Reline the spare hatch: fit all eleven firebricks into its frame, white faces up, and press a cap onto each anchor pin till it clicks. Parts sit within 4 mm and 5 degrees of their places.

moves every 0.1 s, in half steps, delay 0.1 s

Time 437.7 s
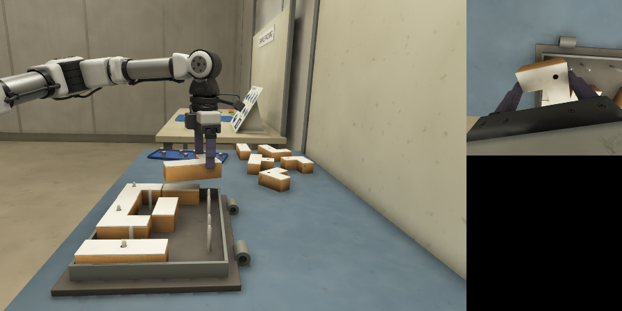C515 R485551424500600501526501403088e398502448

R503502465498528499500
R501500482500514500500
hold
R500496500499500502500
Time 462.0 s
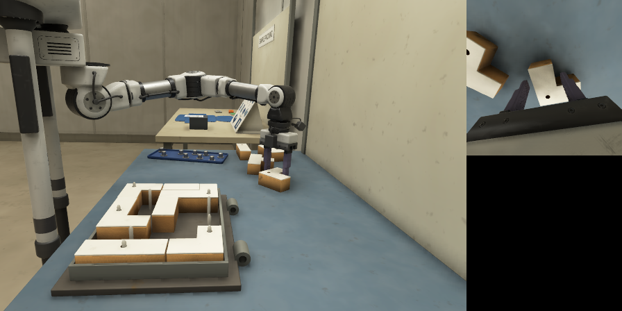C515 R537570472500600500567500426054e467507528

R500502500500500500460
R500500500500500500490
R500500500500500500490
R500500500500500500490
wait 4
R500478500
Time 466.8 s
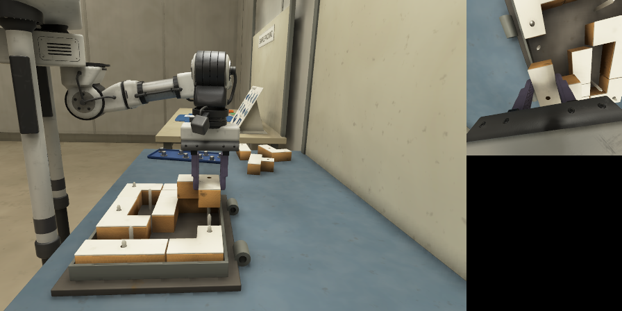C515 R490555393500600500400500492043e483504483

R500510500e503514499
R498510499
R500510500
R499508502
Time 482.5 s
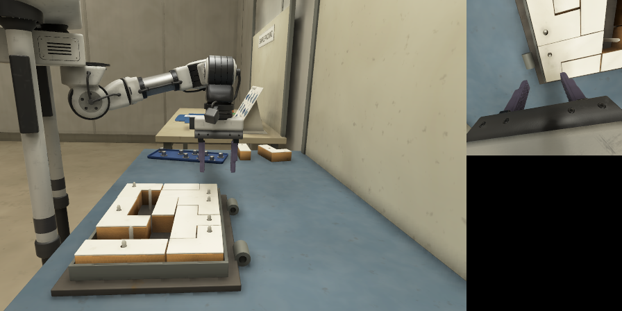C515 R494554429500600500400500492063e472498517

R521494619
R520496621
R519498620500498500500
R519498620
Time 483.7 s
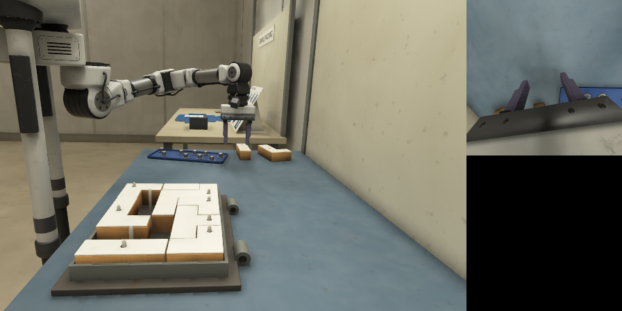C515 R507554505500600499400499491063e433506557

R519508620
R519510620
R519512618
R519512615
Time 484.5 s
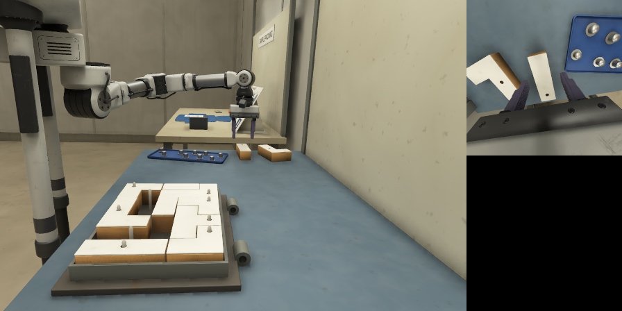C515 R514558549500600499400500490063e425509561

R505502521
hold
hold
hold
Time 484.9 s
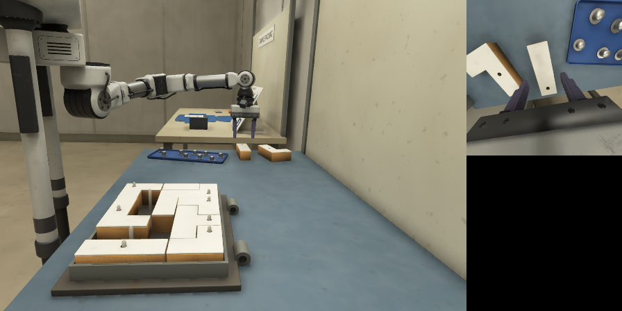C515 R514558552500600500400500490063e425509560

hold
R500514500
R500530500
R500540500
R501542498
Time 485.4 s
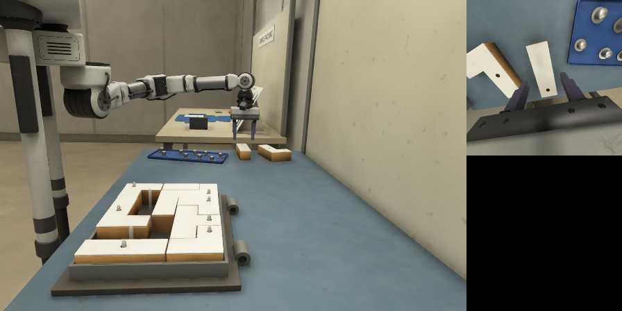C515 R514562552500600500400500490063e425512561

R501536498
R500528500500500500460
R500516500500500500460
R500510500500500500460
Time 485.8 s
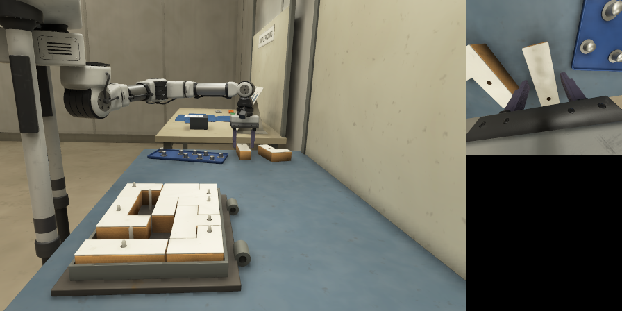C515 R514569552500600500400500490063e425515561

hold
hold
hold
hold
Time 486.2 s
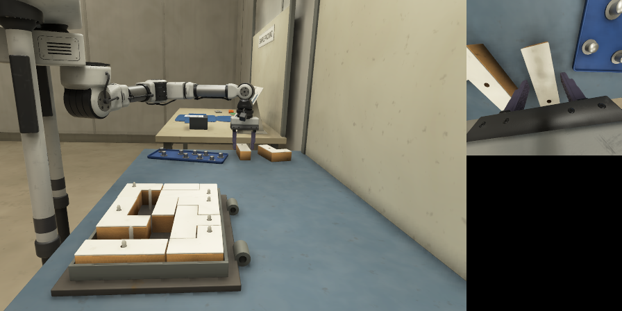C515 R515570552500600500400500490060e425515561

R500500500500500500460
R500500500500500500460
R500500500500500500490
R500500500500500500490
R500500500500500500490
hold
R500488500
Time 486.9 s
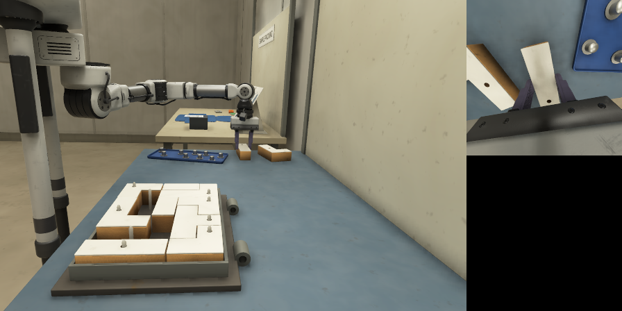C515 R514570552500600500400500490043e425515561

R500468500
R500440500
R501414498
R494410481e503462495
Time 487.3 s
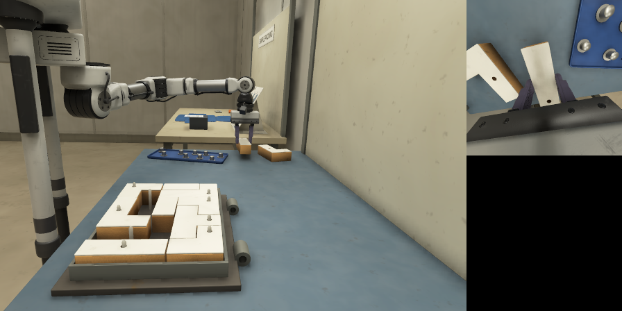C515 R514559552500600500400500490043e425509560

R482424449
R471450420
R462472399
R459488388
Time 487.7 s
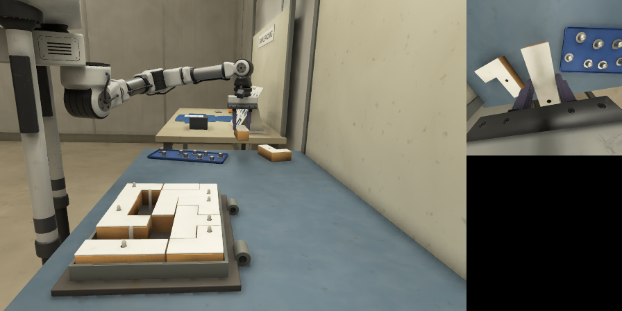C515 R508547534500600501400500490043e423504560

R458494386
R456494385
R456494385
R457496383
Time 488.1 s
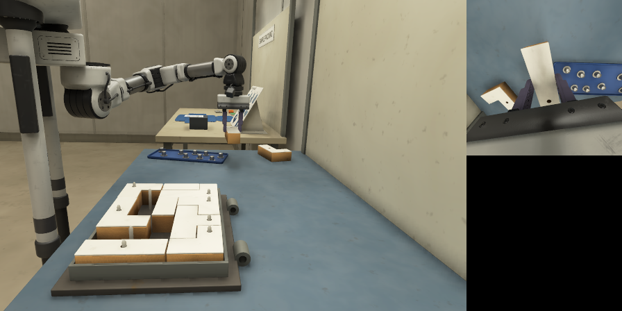C515 R500546513500600501400500490043e424501560

R457498383497502501500
R457498383
R458498386
R456498385
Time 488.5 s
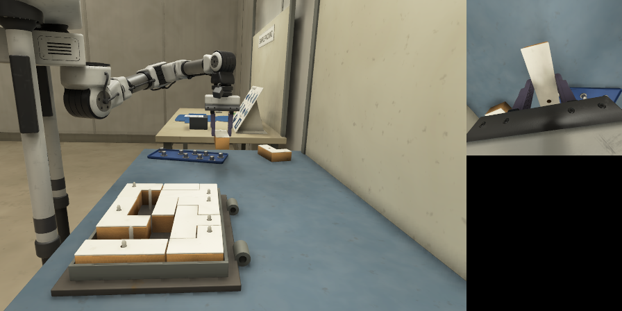C515 R489546486500600500400500491043e431498556

R457500383
R457500383
R456502385
R456502385
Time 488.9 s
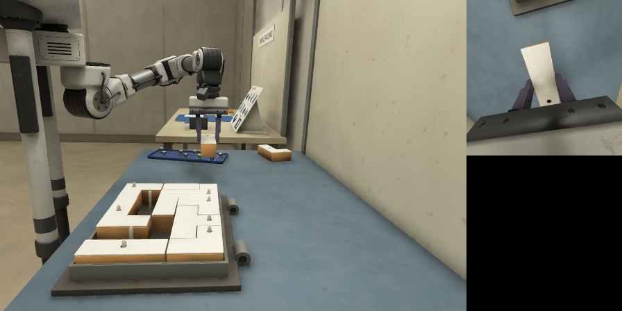C515 R481546465500600500400500491043e444492547

R457502383
R457504383
R457506383e585506412
R458506386e584516405
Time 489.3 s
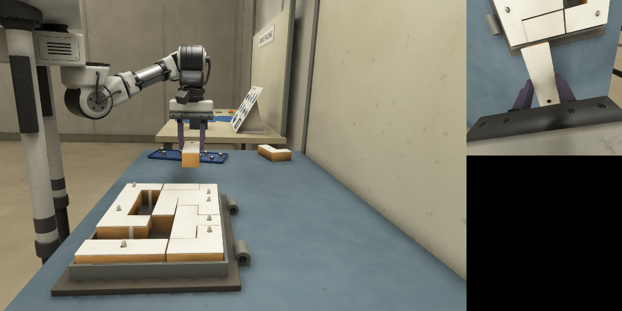C515 R472547440500600501400500491043e460489530

R458506386e572502394
R458506386500502500500
R456506385e560512378
R460506394e551522387
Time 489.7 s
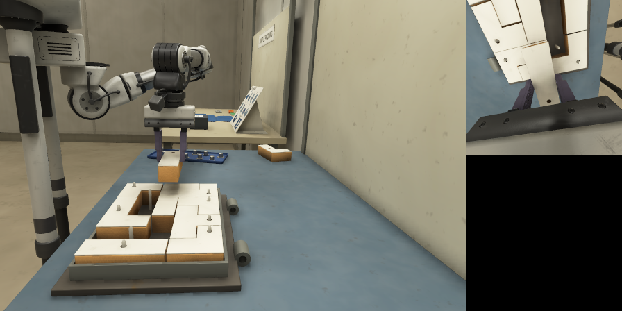C515 R461549413500600501400500492043e474489506

R464508407e534512400
R472506427
R481502448
R490502469
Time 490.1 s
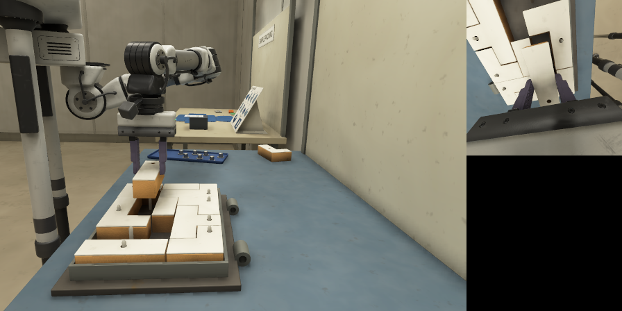C515 R456550400500600501400500492043e479490488

R496500486
hold
hold
hold
hold
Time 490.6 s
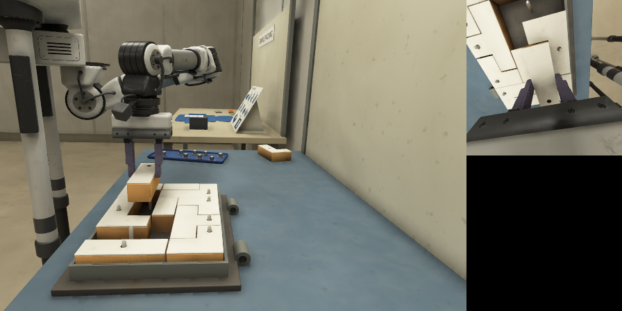C515 R456551399500600500400500492043e479490486

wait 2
R500500500
R499504502
R499506502
R499508502
R499508502
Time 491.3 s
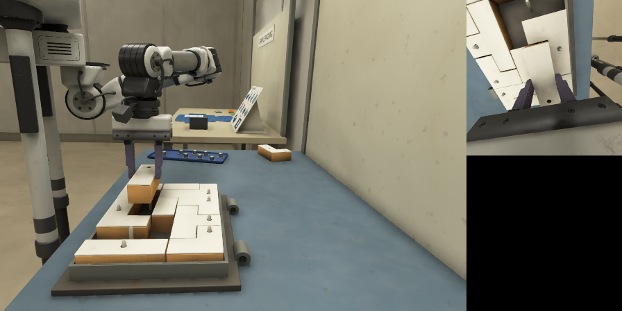C515 R456552399500600500400500492043e479491486

R499508502
R499508502
R500508500
R500510500
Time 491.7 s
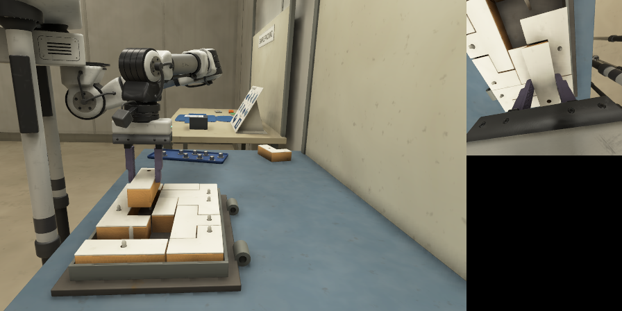C515 R456554399500600500400500492043e480492486

R498510499
R498510499
R500508500
R500510500
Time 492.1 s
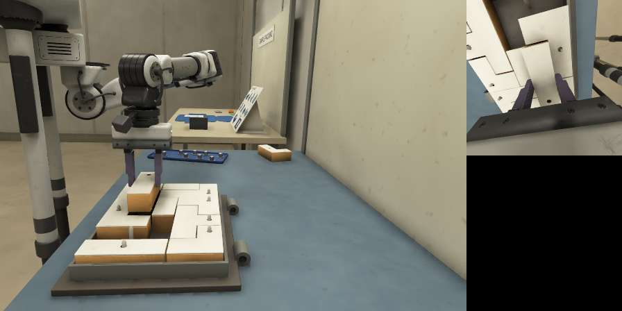C515 R455556399500600500400500492043e480493486

R500510500
R500510500500502500500
R500510500
R500510500
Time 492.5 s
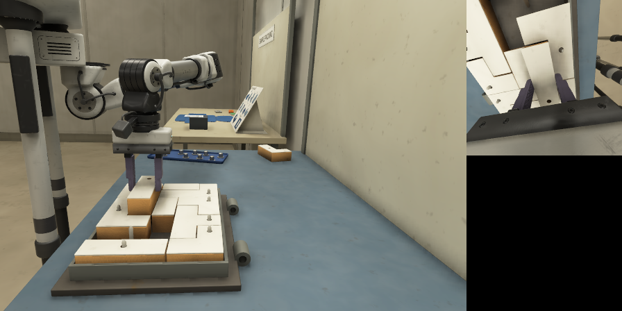C515 R455559399500600500400500493043e480494486

R500510500
R500510500
R500510500
R500510500
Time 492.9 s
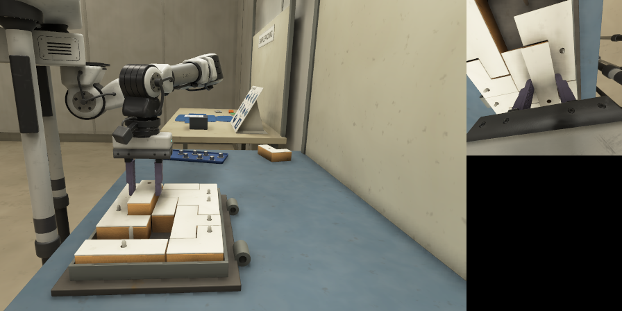C515 R456562399500600500400500493043e481495485

R500510500
R500508500
R499508502
R499508502500500500510
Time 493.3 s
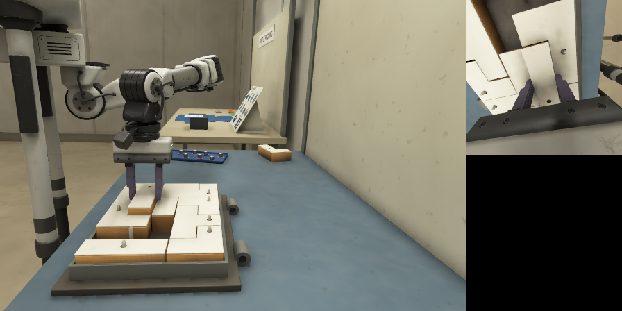C515 R455564399500600500400500493043e481496485

R500506500500500500507
hold
hold
hold
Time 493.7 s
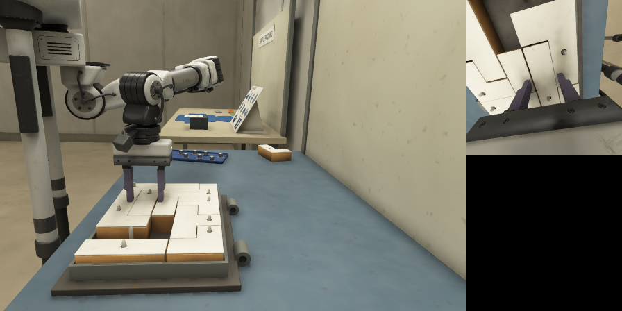C515 R455564399500600500400500493050e481496485

hold
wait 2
R501478503
R507458513500498500500
R527460547
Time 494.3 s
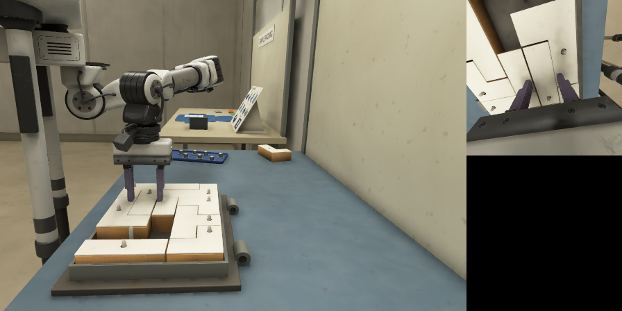C515 R456560400500600500400500492050e480494487

R547474581500496500513
R559482601500494500500
R560486606500494500500
R562490607500494500500
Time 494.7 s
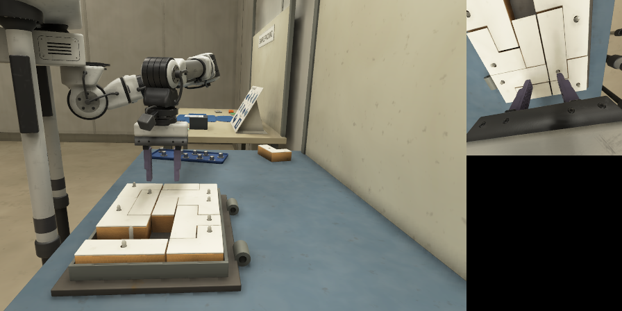C515 R466556416500600500401500489051e474494510

R562492607e450522607
R562492607502496501500
R562494607502494501500
R564494608501494498500
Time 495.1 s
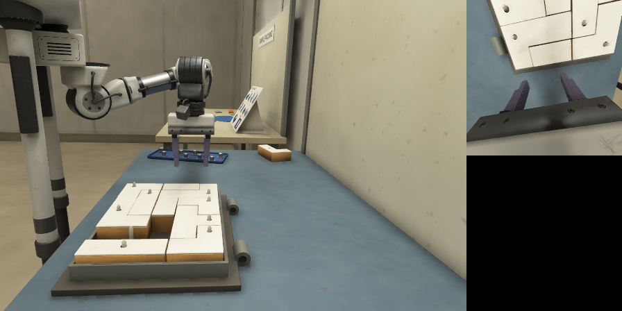C515 R479554439500600500401499486063e463498531

R563496610501494498500
R561498609502494501500
R562498607502494501500
R562500607501494498500
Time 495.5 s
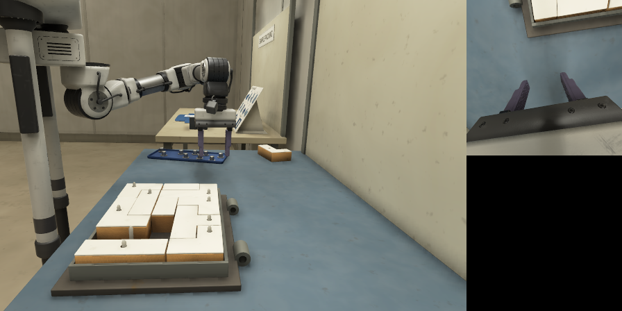C515 R492553462499600500402499482063e451501544

R564500608501494498500
R564502608
R562504607502496501500
R561504609503494499500
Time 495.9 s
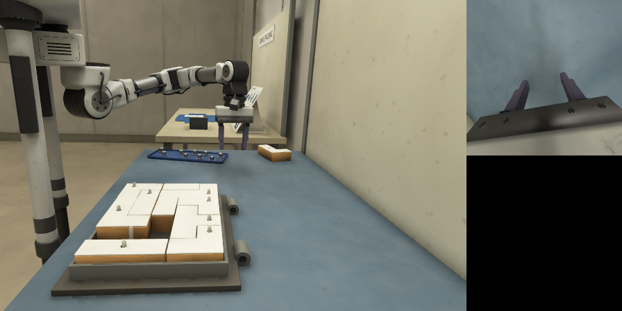C515 R506553485500600499402500478063e443504550

R561504609501494498500
R562506607501494498500
R562508607500494500500
R562510607500494500500
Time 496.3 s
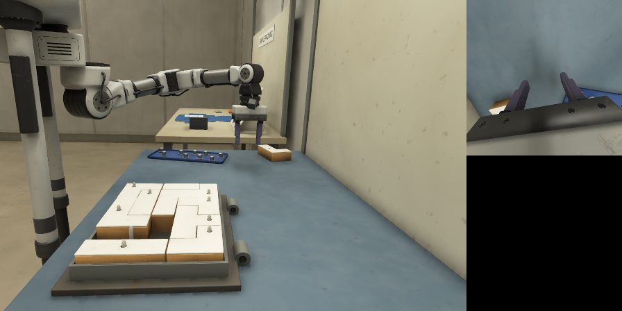C515 R519554507500600500403500474063e441506552

R562510607503494499500
R562512607503494499500
R562512603
R556512593501496498500
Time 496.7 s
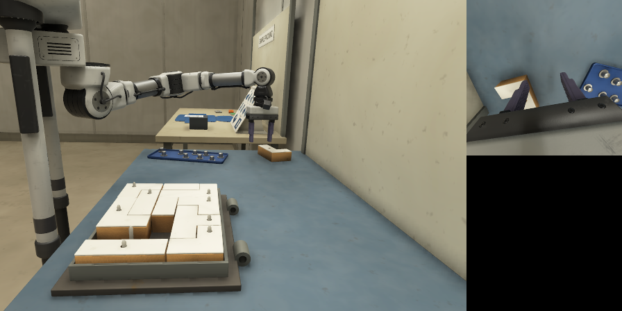C515 R534557533499600499405499470063e446508549

R548510579503496499500
R534508558503496499500
R524504539
R514502519
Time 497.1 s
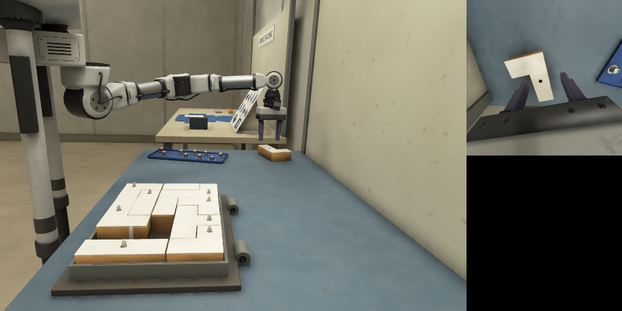C515 R541558546499600500405499467063e452509545

hold
hold
hold
hold
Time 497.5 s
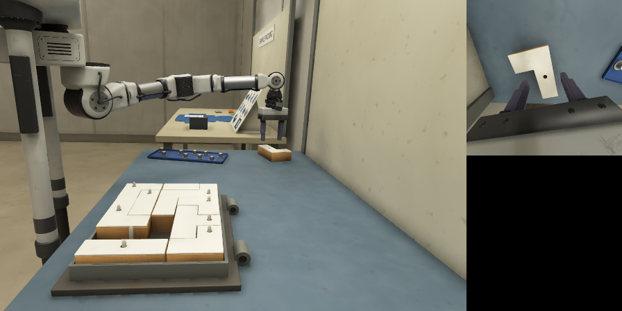C515 R542558547500600500405500468063e452509544

R501512498
R501528498
R501540498
R501540498
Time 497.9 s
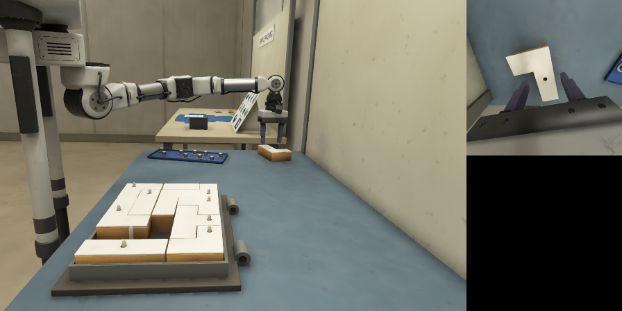C515 R542564547500600500405500467063e452511545

R501534498
R500526500500500500460
R500516500500500500460
R500510500500500500460
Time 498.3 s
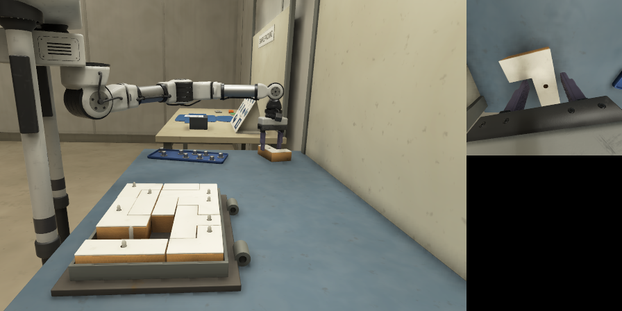C515 R542569547500600500405500467063e452514545

hold
R498502499500500500460
R500500500500500500460
R500500500500500500490
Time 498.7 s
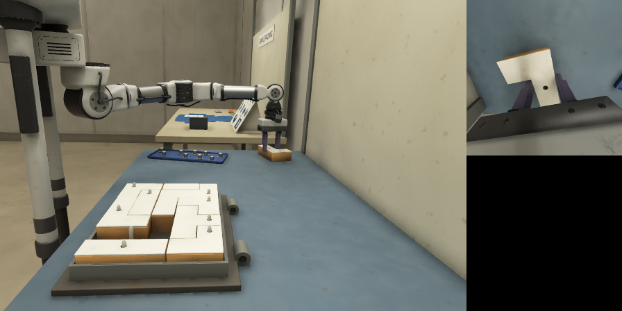C515 R542570547500600500405500467043e452514545

R500500500500500500490
R500500500500500500490
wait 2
R500478500
R500452500
R499420497
R497404489501496498500
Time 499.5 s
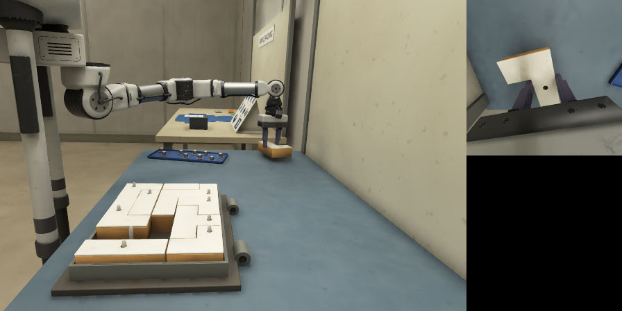C515 R542558546500600500406500467043e452510545

R482416458499490497500
R466444424500484500500e475478516
R456468398500480500500e471490520
R453484387499478502500e475494516
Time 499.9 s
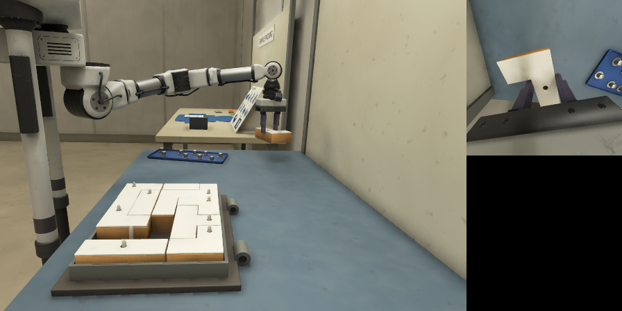C515 R535548530500600501410501456043e448504547

R450492383497476501500e480490512
R450492383498476499500
R448492382498476499500
R448494382499476502500
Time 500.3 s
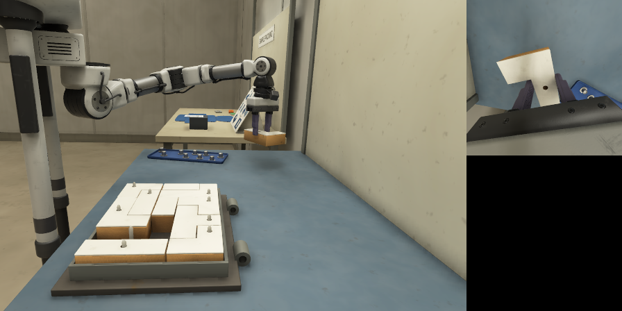C515 R525547508501600500418501443043e445501549

R448496382499476502500
R449496381498476499500
R448494382498476499500
R448496382499476502500
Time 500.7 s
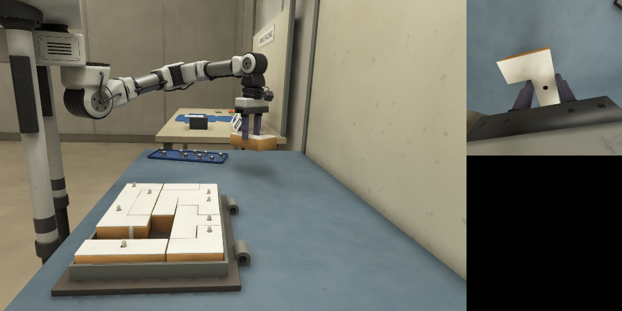C515 R513546481500600500431500428043e448498545

R450498383500476500500
R449498381500476500500
R448498382498476499500
R448498382497476501500
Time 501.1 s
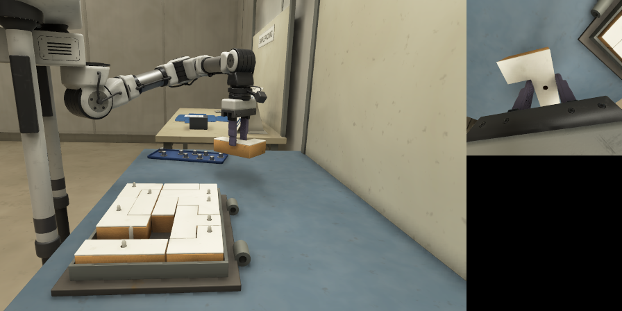C515 R502546457500600500445500417043e456493537

R449500385499476502500
R450502383500476500500
R450502383500476500500e551492423
R447500384500476500500e557514417
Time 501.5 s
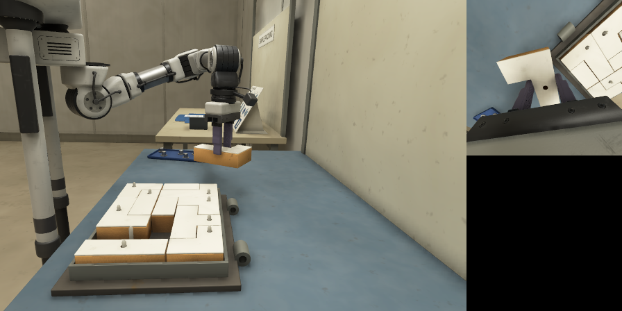C515 R492547435500600500459500409043e466489522

R449502385500478500500e552508410
R449504385498478499500e542494402
R449504385498476499500
R449504385500476500500e534502393
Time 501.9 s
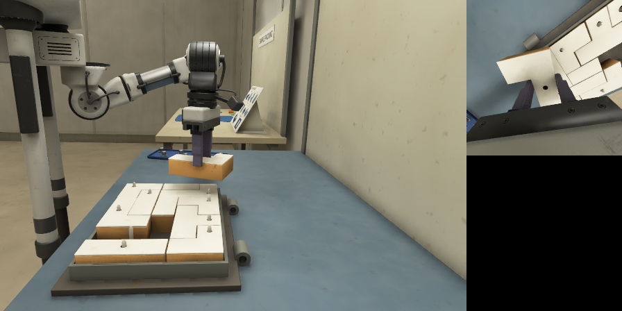C515 R481548411500600500475500403043e475489501

R449504385500476500500e532518388
R449506385500476500500e523514385
R449508385500476500500
R450508388500478500500
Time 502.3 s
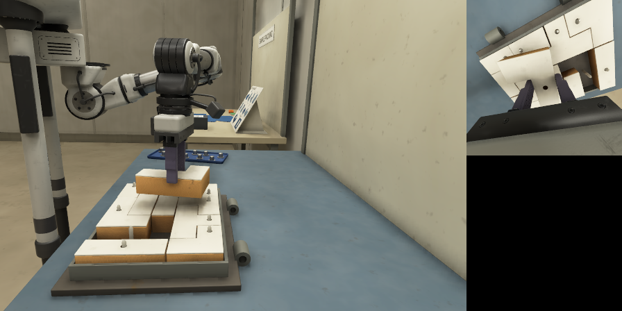C515 R469550384500600500494500400043e480491476

R455506400498480499500
R462504415498482499500
R473504437500486500500
R483502456500492500500
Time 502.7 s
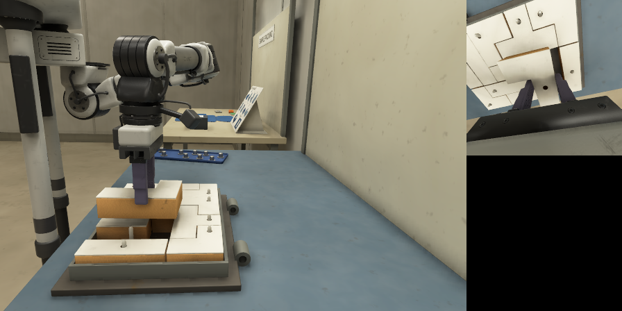C515 R462551368500600500506500400043e478491457

R491500479500496500500
R497498494
hold
hold
hold
